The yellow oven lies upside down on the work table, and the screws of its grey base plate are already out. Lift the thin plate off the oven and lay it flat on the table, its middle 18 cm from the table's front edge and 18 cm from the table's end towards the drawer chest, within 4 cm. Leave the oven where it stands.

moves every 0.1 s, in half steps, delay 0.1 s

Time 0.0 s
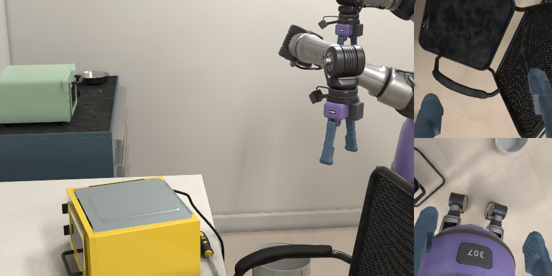C518 R607612773500600500563500578100e666568826 L572630604500600500563500578100e559580683

hold
L500500500499500498500
L503502497498502494500
L506502492496508485500e499502504
L509502487493512475500e500502506
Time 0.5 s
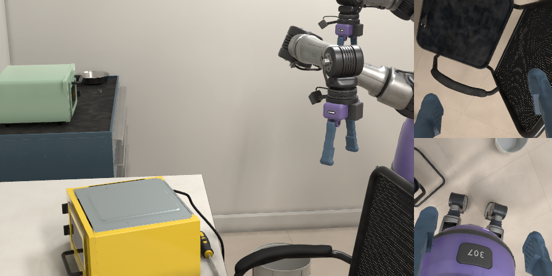C518 R607611773500600500563500578100e666568826 L573630603506600498565497576100e558581683

L510500481491518465500e498506509
L509496473487524456500e497512511
L503488464483530451500e495514514
L492478454478536446500e496514516
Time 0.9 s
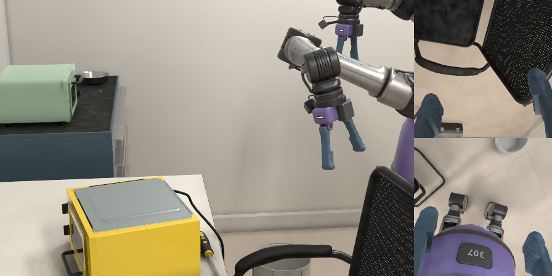C518 R607612773500600500563500578100e666568826 L575629597536592486574482565100e558583685

L476466446473544443500e496516517
L452456442470550442500e497518519
L427450442468556442500e495522520
L402446447467560444500e495522520
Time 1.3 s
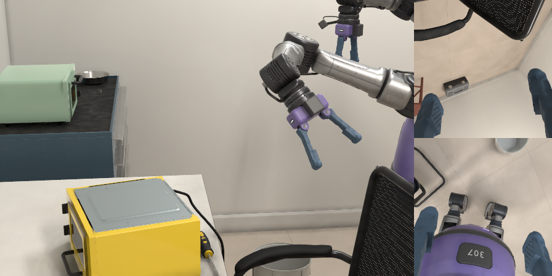C518 R607611773500600500563500578100e666568826 L564620584559563449581458541100e557587689

L375446458468564446500e497520519
L355450474469566450500e497520519
L345456491470566456500e497520519
L341466508473562461500e498518517
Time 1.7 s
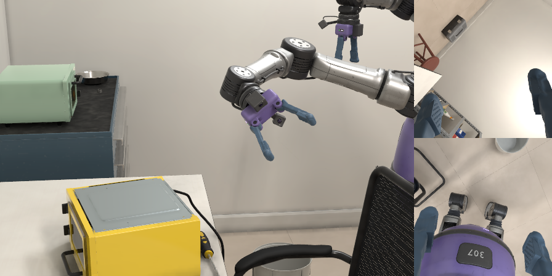C518 R607612773500600500563500578100e666568826 L533609578541526413574434515100e556591692

L347476523476558465500e500516516
L362484534480552470500e500514516
L383492536484544477500e500514515
L408496534487534483500e501510510
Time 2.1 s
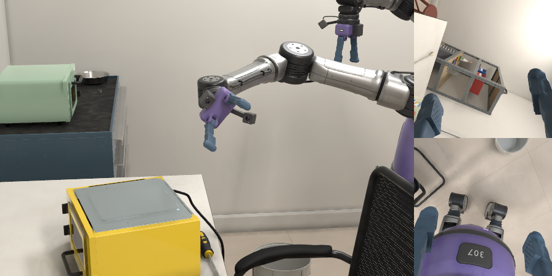C518 R607611773500600500563500578100e666568826 L502605585507506400559420500100e556594695

L437498527493524487500e500508508
L465500515496514493500e502504506
L487500505
L498500501500502500500
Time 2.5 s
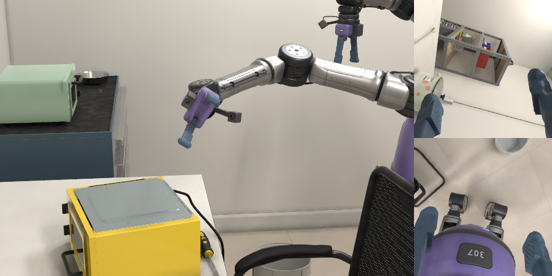C518 R607612773500600500563500578100e666569826 L493605589496502400554416496100e556596696

hold
hold
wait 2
L501500498
L499498488498500499500
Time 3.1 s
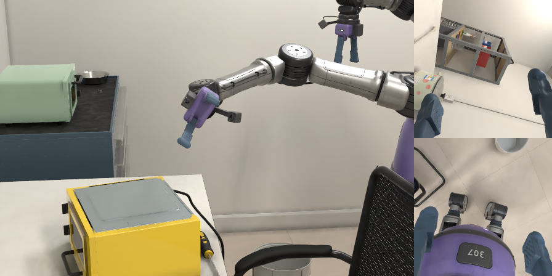C518 R607612773500600500563500578100e666569826 L493605589495502400554416496100e556595696

L497496472496502499500e492520484
L492494453493506498500e489530474
L488486437490510494500e486538460
L485474425485512489500e487550450
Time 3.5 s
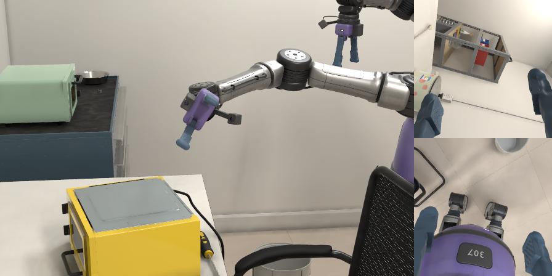C518 R607612773500600500563500578100e666568826 L492603581492498400552415498100e553601690

L481462420478516485500e485560436
L473450420472520478500e491566426
L464438427464526474500e499566416
L454432442458530465500e507564409
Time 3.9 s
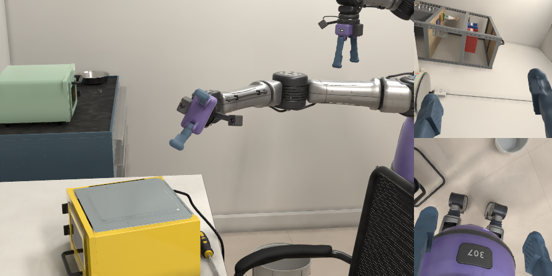C518 R607612773500600500563500578100e666569826 L487594563479482404541409508100e552615673

L442432461454534456500e516560401
L431440483448536450500e526552394
L426460501443538440500
L423488514443538432500e542526392
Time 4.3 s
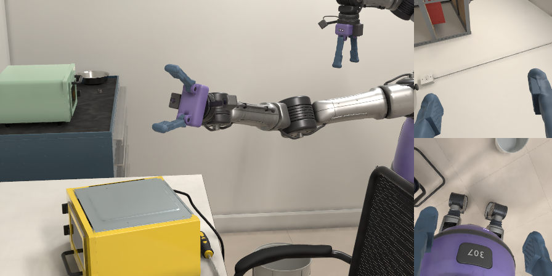C518 R607611773500600500563500578100e666568827 L473580556447463424513407536100e557625651

L429516522444534428500e548512397
L436538539436532421500e549506409
L448558547434526420500
L459572550435522424500
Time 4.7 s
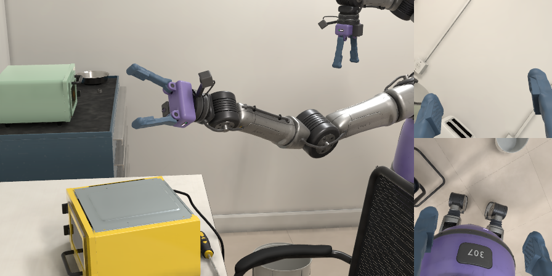C518 R607611773500600500563500578100e666568826 L459585562414477455479435573100e566626632

L472582542438520429500e532490455
L485584531444520436500e528484458
L496580517452518444500e523482469
L505572511463514452500e517486477
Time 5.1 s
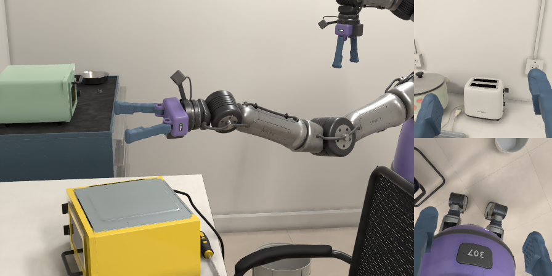C518 R607612773500600500563500578100e666568826 L454603570404509472471488595100e572623624

L510558506471512460500e514484482
L511542501478508471500e511486485
L508524498487504483500
L502512501494504491500
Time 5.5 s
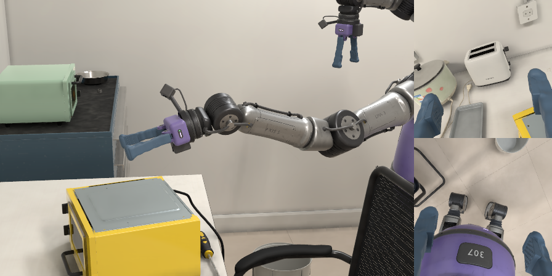C518 R607611773500600500563500578100e666568826 L455614571408528475478515596100e575621621

L501504502499502498500
hold
hold
L500498500
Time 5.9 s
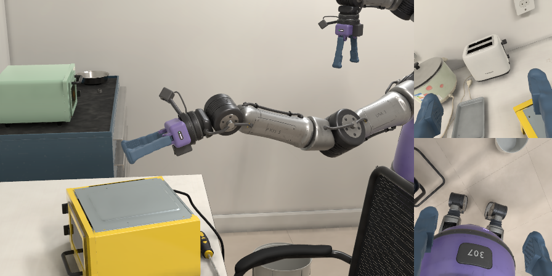C518 R607612773500600500563500578100e666568826 L456615571408530476480516597100e575621621

L501498502
L499496511495504497500
L494494526489508490500
L493492543484514486500
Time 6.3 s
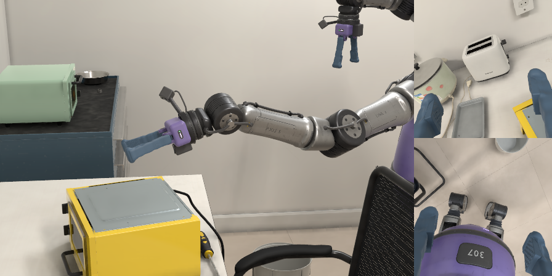C518 R607612773500600500563500578100e666568826 L455615573408531477482519596100e574620621

L493492560477520483500
L494498574472524478500
L499506585468528471500e501488498
L507514591465530468500e502484493
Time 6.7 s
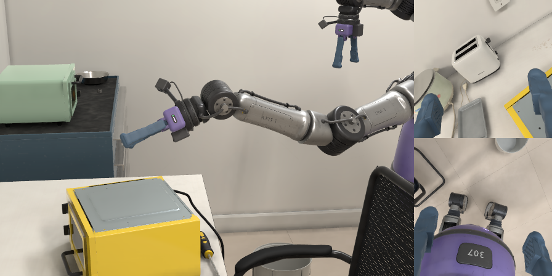C518 R607612773500600500563500578100e666568826 L454614587410541484501539592100e574618621

L515526591462532464500e502486493
L523540589459534461500e501490496
L532548583460534459500e501490496
L539554572462534458500e503490495
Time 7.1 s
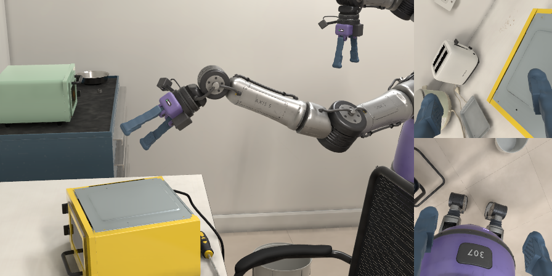C518 R607612773500600500563500578100e666568826 L458621607422561489536559572100e575615619

L545558563465532460500e502492493
L548560550467528461500e504494493
L549554537472522464500e503496495
L544546526480518470500e501498496
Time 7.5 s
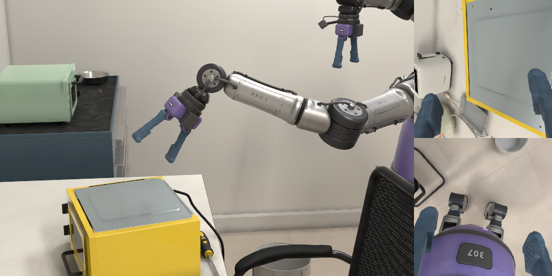C518 R607612773501600500563500578100e666568827 L468633620440579485567559544100e576614618

L536536518486514477500e501500498
L523524510490510484500e500500500
L512510505496506491500e498500501
Le498502501
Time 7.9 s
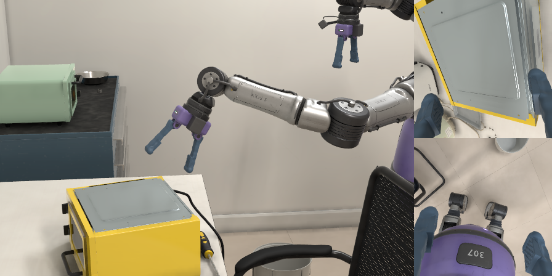C518 R607611773500600500563500578100e666568827 L474640623451585481580552531100e577613618

hold
hold
hold
L498514501499500498500
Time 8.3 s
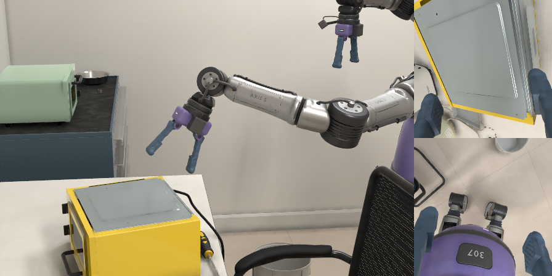C518 R607612773500600500563500578100e666568827 L474640623452586482580551531100e577614618

L496530501501500496500
L496548501504500491500
L494560502505500488500
L492568502503500489500
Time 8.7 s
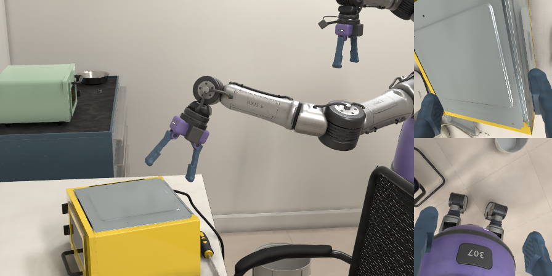C518 R607612773500600500563500578100e666568827 L474650624458589484583545532100e574617620

L494566502503500489500
L496556501504500491500
L498544501
L498534501499500498500
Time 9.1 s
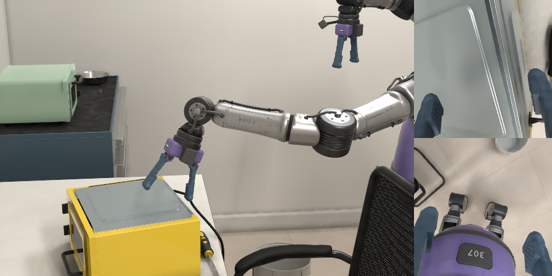C518 R607612773500600500563500578100e666568827 L472663624463592486586539533100e572621624

L499528498
L500526500
L502520499
L504514501500502506500
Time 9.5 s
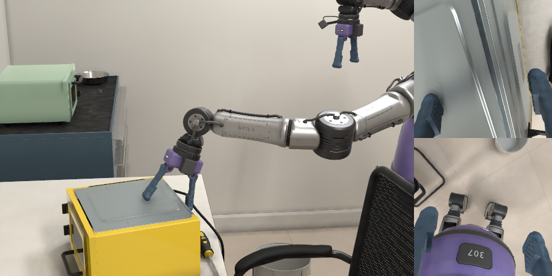C518 R607611773500600500563500578100e666568827 L472667624463592486586540533100e572622624

L512518505496500509500
L520518507495500512500
L526520512495500514500
L530520513493500514500
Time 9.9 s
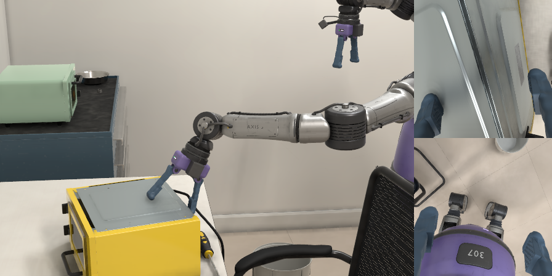C518 R607612773500600500563500578100e666568827 L475669625452586482580552531100e579612616

L532520512494500516500
L534520512494500518500
L534520512494500518500
L532522512492500518500
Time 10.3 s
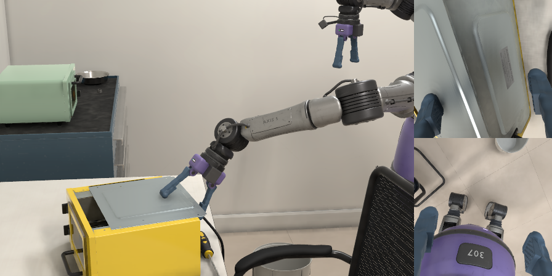C518 R607612773500600500563500578100e666568827 L482671627438575477570566527100e585598613

L530522511492500518500
L527522509492500518500
L523520509491500521500
L514518507491500523500
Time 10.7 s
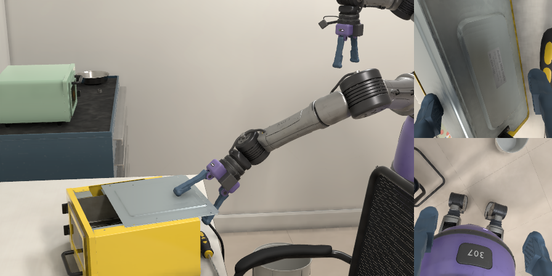C518 R607612773500600500563500578100e666568827 L487673629425559471555581521100e587595612

L507512504491502523480
L498490501491502523500
L489466497490500525460
L484458494489498528500
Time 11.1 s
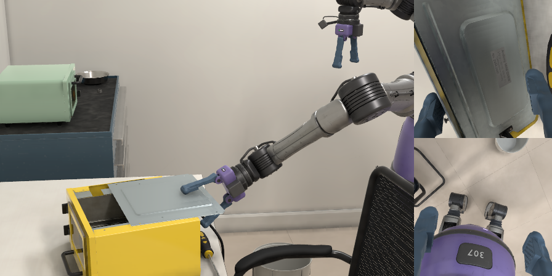C518 R607612773501600500563500578100e666568827 L487670629414540468538592514073e586598612

L486468495489500528467
L486478495491500529500
L486482495489500530474
L486484495489500530500
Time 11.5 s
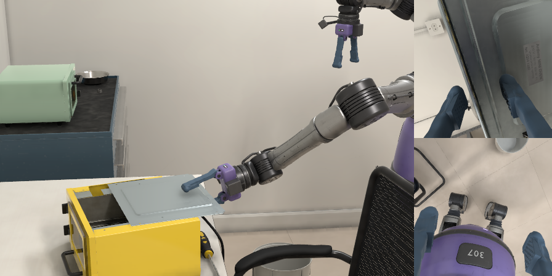C518 R607612773500600500563500578100e666568827 L484664628408518465517598506026e584602612

L489486497491500527500
L493492498494500518500
L498498499498500507500
hold
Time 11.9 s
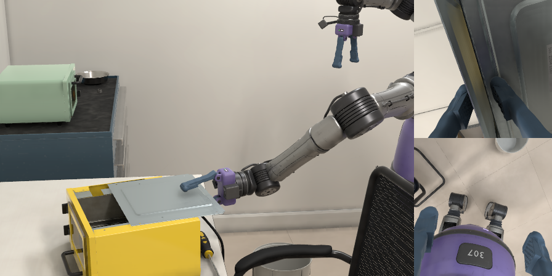C518 R607612773500600500563500578100e666568827 L482662627407503465503600502020e583607613

hold
L514500505500500500497
L527500509500500500495
L530498511
